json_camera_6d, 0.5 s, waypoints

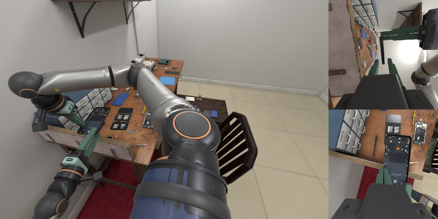R -337 57 513, 1 52 86, 100 5 -4, 1. L -267 94 490, 6 -65 75, 1 -75 -66, 26. Camera 592, 0 -76 -65
{"right": {"position": [-0.337, 0.057, 0.513], "rotation": [0.061, -0.854, 0.516, 0.998, 0.046, -0.041], "gripper": 0.001}, "left": {"position": [-0.267, 0.094, 0.490], "rotation": [-0.998, -0.045, 0.043, 0.006, -0.754, -0.656], "gripper": 0.026}}

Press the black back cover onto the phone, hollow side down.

{"right": {"position": [-0.337, 0.057, 0.513], "rotation": [0.061, -0.854, 0.516, 0.998, 0.046, -0.041], "gripper": 0.000}, "left": {"position": [-0.267, 0.089, 0.497], "rotation": [-0.998, -0.045, 0.042, 0.006, -0.755, -0.655], "gripper": 0.026}}
